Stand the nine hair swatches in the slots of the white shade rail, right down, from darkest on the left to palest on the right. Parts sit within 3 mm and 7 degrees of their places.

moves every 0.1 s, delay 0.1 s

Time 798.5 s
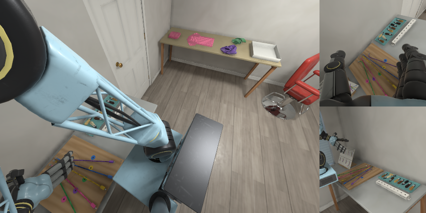C556 R377636266453558567588536531152t500411676i530587679m500587679r470587679e458509278

R496508524490516507500t500511500i500490500m500490500r500490500
R494511532487522510500t500509499i500490499m500490499r500490499
R493514538484527512500t500508499i500490499m500490499r500490499
R493516542484529513500t500506500i500489500m500489500r500489500
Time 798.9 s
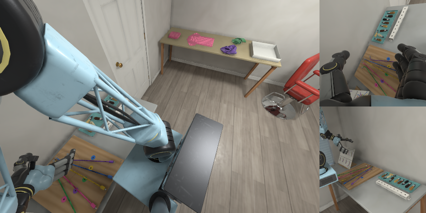C556 R374642281468566568584553489125t500424676i530571678m500571678r470571678e456509281

R493516543485530513500t500506500i500489500m500489500r500489500
R493516542486530513500t500507500i500489500m500489500r500489500
R493517542487530513500t500508500i500489500m500489500r500489500
R493517543488531513500t500508499i500489500m500489500r500489500
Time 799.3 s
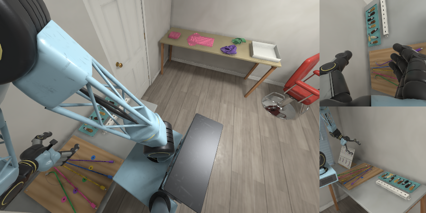C556 R372649297482574565562560449107t500430676i530560678m500560678r470560678e451510287

R493517543489531513500t500509499i500488500m500488500r500488500
R493518543490531513500t500510500i500488500m500488500r500488500
R493519543491532513500t500510500i500488500m500488500r500488500
R493518543492532513500t500510500i500488500m500488500r500488500
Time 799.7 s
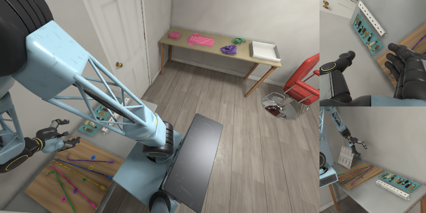C556 R368658318498582557511557418080t500441676i530544678m500544678r470544678e445513294

R494519542493532513500t500510500i500488500m500488500r500488500
R493519542494532513500t500510500i500488500m500488500r500488500
R493520542494532512500t500511500i500488500m500488500r500488500
R494520542495533512500t500512500i500494500m500494500r500494500
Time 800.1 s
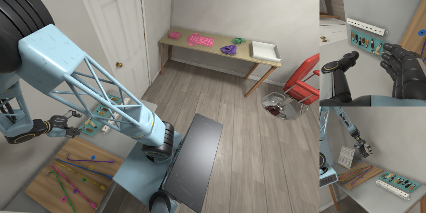C556 R366666336508588547461546420055t500453676i530530678m500530678r470530678e437518302

R494520542496533512500t500512500i500495500m500495500r500495500
R494520541496533512500t500512500i500496500m500496500r500496500
R494521541496534511500t500512500
R494521540497534511500t500501500i500499500m500499500r500499500
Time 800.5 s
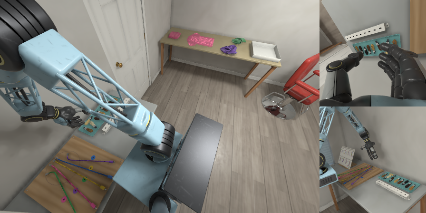C556 R363674351514592538424534445039t500464676i530526678m500526678r470526678e429524311

R494521540498534511500t500507498i500495499m500495499r500495499
R495521539498534510500t500502500i500499500m500499500r500499500
R495522539498534510500t500505500i500501500m500500501
R495522538499534509500t500504500i500502500m500502500r500502500
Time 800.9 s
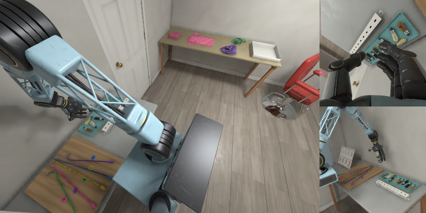C556 R361684367517595526403520490033t500468676i530525678m500525678r470524678e421532321

R495522537499534509500i500499500m500499500r500499500
R495522536499535509500t500509497i500495499m500495498r500496499
R496523536500535509500t500501500i500500501m500501500r500501500
R496523535500535508500t500500501i500502501
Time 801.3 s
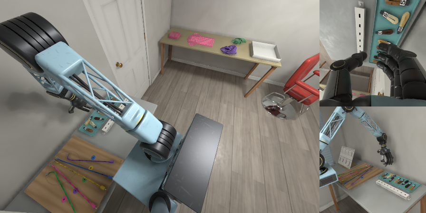C556 R358695385516597516412507547026t500474674i530524678m500523677r470524677e415542330

R496523533500535508500m500503501
R496523533500535507500
R496523531500535507500
R497523530500535507500
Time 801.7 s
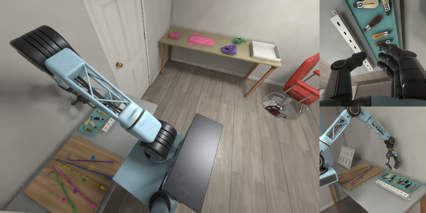C556 R356705398513599507448500585031t500472676i530526679m500526678r470526678e410553340

R497523529500535507500
R497523529501536506500
R497524527501536506500
R497525526500535506500
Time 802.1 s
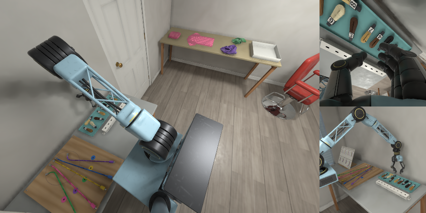C556 R355714409508600503492498600031t500472676i530526679m500526678r470526678e406563347

R498526526500534506500
R498528526500531505500
R497529524500525504500
R498526520500516503500
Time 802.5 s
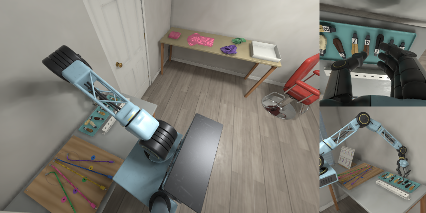C556 R353727421502600500540499592031t500472676i530526679m500526678r470526678e403576354

R499520515501509502500
R500513509501504501500
R499508505
R499504502
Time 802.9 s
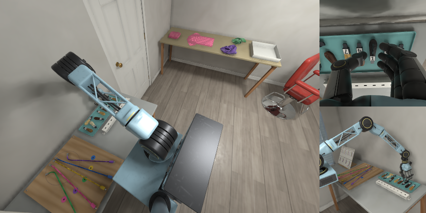C556 R353732424500600501545499589031t500472676i530526679m500526678r470526678e402582358

R499501501500500500500
R500501500
hold
hold
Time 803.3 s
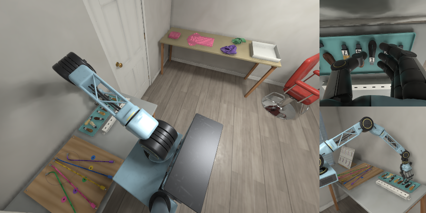C556 R353733424500600501545499589031t500472676i530526679m500526678r470526678e402583358

hold
hold
R501507498500499499500i500499500
R503515498t500504499i500497499m500498499r500499500
R502517498499499499500t500502500i500498500m500498500
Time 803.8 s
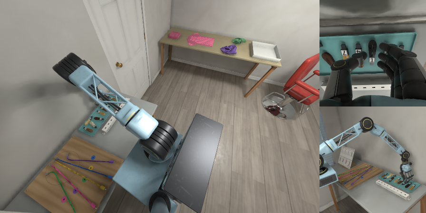C556 R353736424501600501544499590030t500472676i530525678m500526678r470526678e401585358

R501513500m500499500r500500501
R501509500t500504499i500498499m500498500r500498500
R501508500t500500501i500500499m500499500r500499500
R500506500t500499500
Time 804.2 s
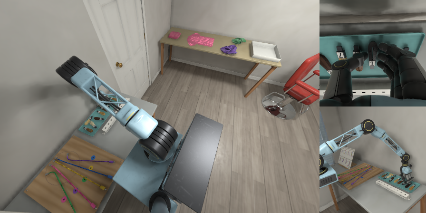C556 R353741424501600500544500590025t500476675i530523677m500524678r470524678e401588360

R500504500i500501500
Rt500503500i500497501m500497500r500497500
R500504500m500496500r500495500
Ri500496500
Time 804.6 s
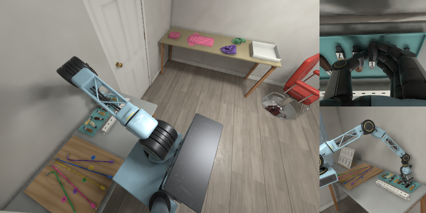C556 R353741424501600500544500590023t500475676i530523678m500522678r470522678e401588360

Rt500505500i500495500m500495500r500495500
Rt500501500i500494500m500501500r500495500
Rm500501500r500495500
Ri500499500m500499500r500499500
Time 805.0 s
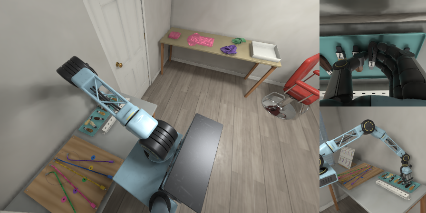C556 R353740424500600500544500590022t500475676i530521678m500520678r470518679e401588360

Rt500505498i500498499m500497499
Rt500508498i500497499m500495499r500499499
Rm500496499r500498499
Rt500507498r500497499
Ri500496499
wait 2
R500498499500500500500
R500492498501500501500
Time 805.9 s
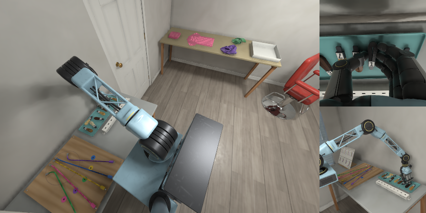C556 R353740424500600500544500590020t500476676i530521678m500520678r470518678e401588360

R501487495503499504500
R503486491505499507500
R505485487507499511500
R506485484509498514500
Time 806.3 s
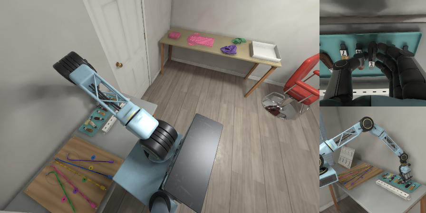C556 R354735420490599507543498590020t500476676i530520678m500520678r470518678e406576359

R508485481510498515500
R509487480510498515500
R508489481509498514500
R507490482508497513500
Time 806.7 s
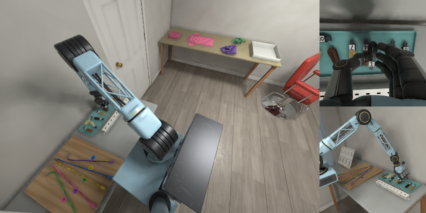C556 R357730414471594519541494591020t500476676i530520678m500520678r470518678e422563368

R507491482507497514500e549497540
R507492481507498514500e547504540
R507492479507497515500e546511540
R508492478508497516500e543518539
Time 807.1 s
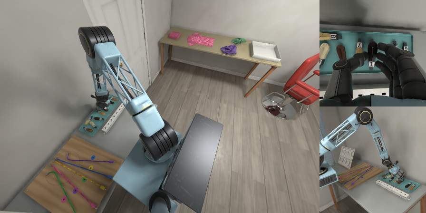C556 R359726406454584528539491591020t500476676i530520678m500520678r470518678e440563382

R509493476508497518500e538524537
R510493474508497518500e532529534
R511493472508496518500
R511493472508496518500
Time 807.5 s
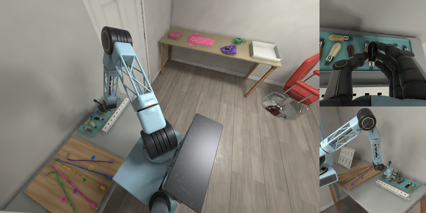C556 R364721394432564536537488592020t500476676i530520678m500520678r470518678e452572395

R512494471507497519500
R513495469507497519500
R514496467506497519500
R515496465505497519500
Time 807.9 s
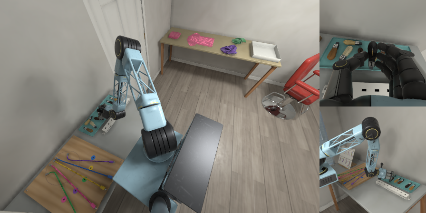C556 R369718381417541538536489592020t500476676i530520678m500520678r470518678e458590405

R516496463505498520500
R517497462504499520500
R517500464503499518500
R515502468503500517500
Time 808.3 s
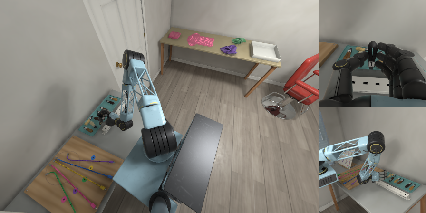C556 R376715366409515538537493593020t500476676i530520678m500520678r470518678e458614410

R512506474502500514500
R509509480501500511500e515555505
R505510487501500507500e524545507
R503510494e521532504
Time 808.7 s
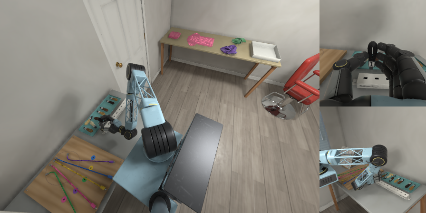C556 R380716357408500539539498592020t500476676i530520678m500520678r470518678e463635411

R500507497e511514502
hold
hold
R500501500
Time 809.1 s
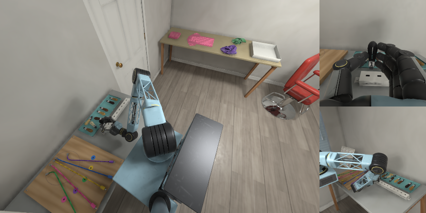C556 R380718357408499539539498592020t500476676i530520678m500520678r470518678e465639412

hold
hold
hold
R499505496
R499509493
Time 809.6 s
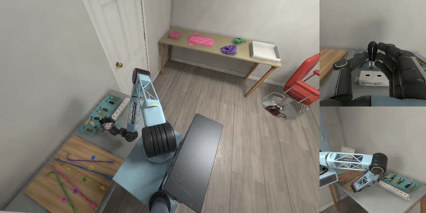C556 R380718357408499538538498592020t500476676i530520678m500520678r470518678e465640412

R499511493e502516499
R499510495e509519499
R499506497e513515501
R500503499e514508503
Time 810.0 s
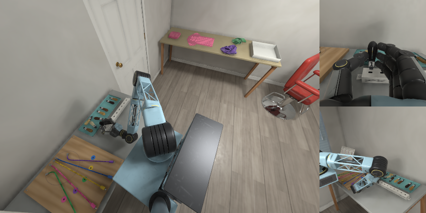C556 R379723354408499539539498592020t500476676i530520678m500520678r470518678e468648411

R500501500499499500500e510503502
hold
hold
hold
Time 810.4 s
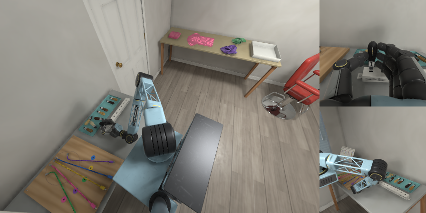C556 R380723354407500538538498593020t500476676i530520678m500520678r470518678e470648412

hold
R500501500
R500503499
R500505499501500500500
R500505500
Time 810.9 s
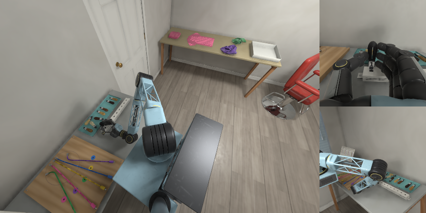C556 R379724354407500538538498593020t500476676i530520678m500520678r470518678e470649411

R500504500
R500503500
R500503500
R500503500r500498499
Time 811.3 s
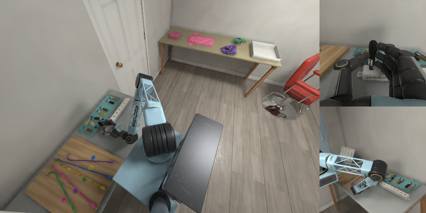C556 R379726354407499538538498593013t500481674i530518678m500517677r470516678e470651411

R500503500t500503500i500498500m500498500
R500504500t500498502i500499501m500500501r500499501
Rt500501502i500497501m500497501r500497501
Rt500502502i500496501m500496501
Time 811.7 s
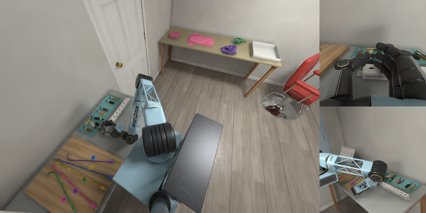C556 R379727354407499538538498593011t500482676i530516678m500516678r470514678e469652411

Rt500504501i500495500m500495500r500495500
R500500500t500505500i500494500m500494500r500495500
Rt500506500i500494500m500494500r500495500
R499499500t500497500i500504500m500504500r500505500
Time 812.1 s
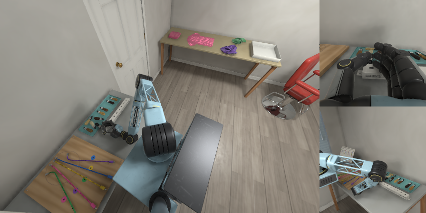C556 R379727354407499538538498593000t500486676i530510679m500510679r470510678e469652411

R497496500500501498500t500492500i500509500m500509500r500510500
R494494501499502495500t500488500i500513500m500513500r500513500
R489495503498503492500t500488500i500513500m500513500r500513500
R485496505497504488500t500491500
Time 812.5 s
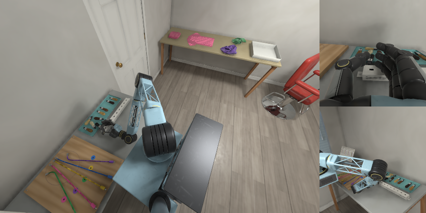C556 R376725355409508541541496591024t500475676i530523678m500523678r470523678e468648411

R481497505495505485500
R481498505494506483500
R483500504492505482500
R485500505491505482500
